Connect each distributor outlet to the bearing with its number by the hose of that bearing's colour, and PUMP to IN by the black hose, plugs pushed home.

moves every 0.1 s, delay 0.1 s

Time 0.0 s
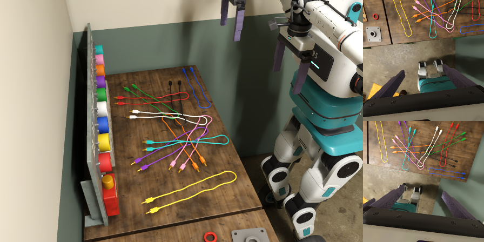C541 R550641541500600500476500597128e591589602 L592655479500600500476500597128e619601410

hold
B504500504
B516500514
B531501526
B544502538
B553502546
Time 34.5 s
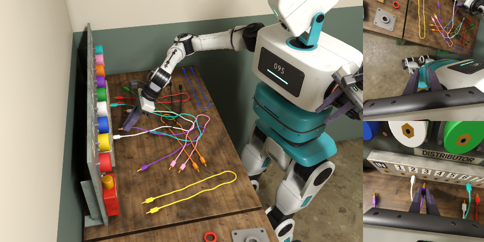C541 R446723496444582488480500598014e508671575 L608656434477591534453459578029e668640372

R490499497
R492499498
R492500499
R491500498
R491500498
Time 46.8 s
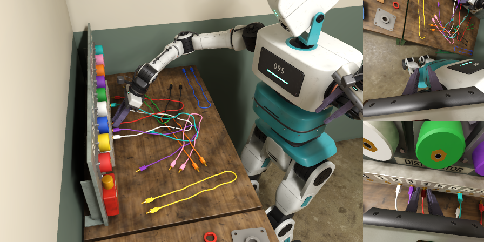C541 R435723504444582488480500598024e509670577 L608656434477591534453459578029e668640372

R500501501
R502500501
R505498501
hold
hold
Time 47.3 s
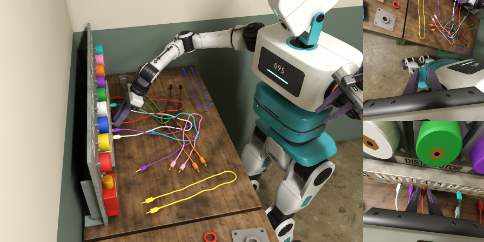C541 R436722504444582488480500598024e509670578 L608656434477591534453459578029e668640372

hold
R500500500500500500476
hold
hold
hold
hold
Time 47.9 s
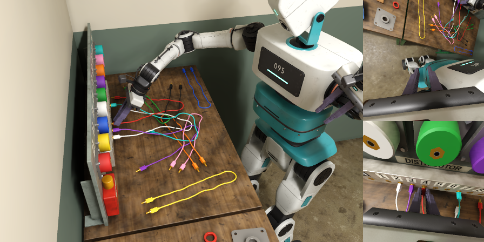C541 R436722504444582488480500598014e509670579 L608656434477591534453459578029e668640372

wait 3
R495500499
R489500497
R484499497
R480499496
R479498496
R478498496
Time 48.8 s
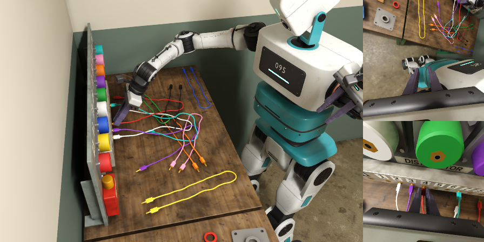C541 R436722504448585489479500598014e508669576 L609656434477591534453459578029e668640372

hold
R480498496
hold
hold
R488498497
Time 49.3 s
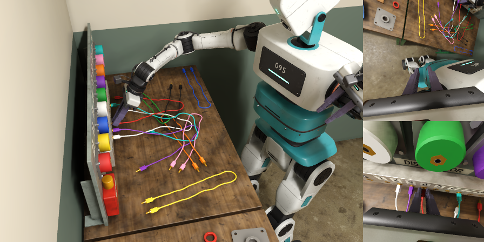C541 R435722504448585490480499598014e508669575 L609656434477591534453459578029e668640372

R495498499
R498499499
R501499500499500503510
R501499500499500502507
hold
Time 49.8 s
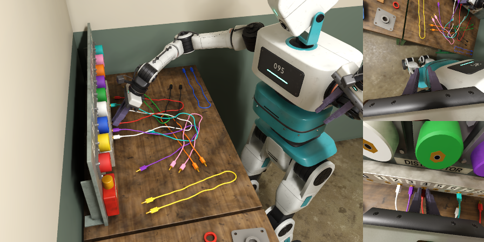C541 R435722504444582489480500598014e509670577 L608656434477591534453459578029e668640372

hold
hold
hold
R501501500
R505502501
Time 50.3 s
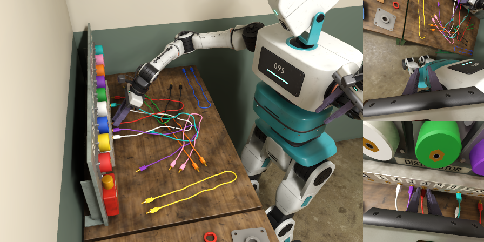C541 R435722504444582488480500598021e509670578 L608656434477591534453459578029e668640372

R510502502
R514503503
R516504504
R514504504
R511503502
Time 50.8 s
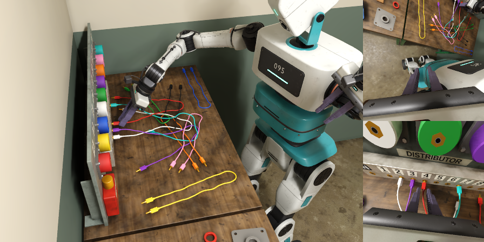C541 R441724505443582488480500598021e511670581 L608656434477591534453459578029e668640372

R506502501
hold
hold
R500500500500500499479
hold
hold
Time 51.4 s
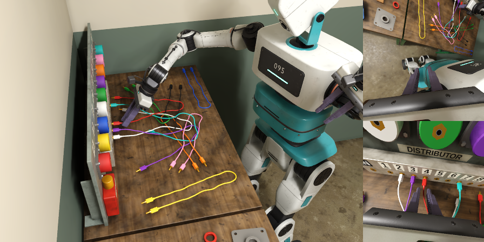C541 R444724506444582488480500598021e512670583 L608656434477591534453459578029e668640372

hold
hold
hold
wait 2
R497500499
R493499498
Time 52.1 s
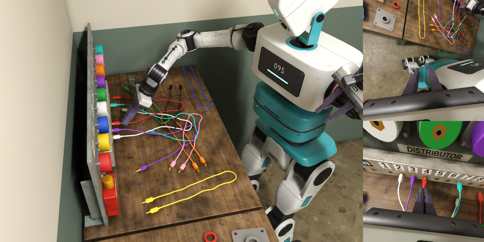C541 R444724506444582488480500598003e512670583 L608656434477591534453459578029e668640372

R489498498
R484498497
R480498496
R477498495
R476498495
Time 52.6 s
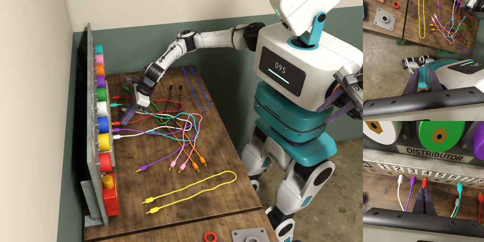C541 R443724506447584489480500598003e510670580 L609656434477591534453459578029e668640372

R476499495
R476499496498500506500
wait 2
R476500495
R476501495
R475501495
R474502495
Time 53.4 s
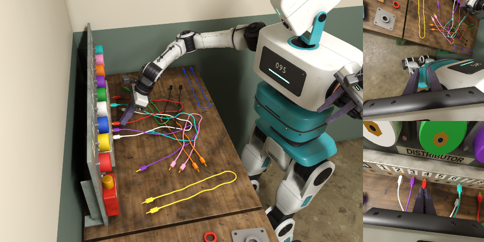C541 R442724505449585490480499598003e510670579 L609656434477591533453459578029e668640372

R473502495
R496505499500500499500
hold
hold
hold
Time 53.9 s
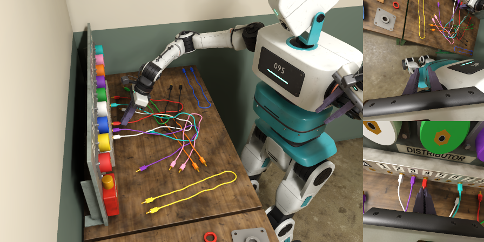C541 R443724505451587491479499598003e509670579 L608656434477591534453459578029e668640372

hold
R492503498500500502521
hold
hold
R496504499
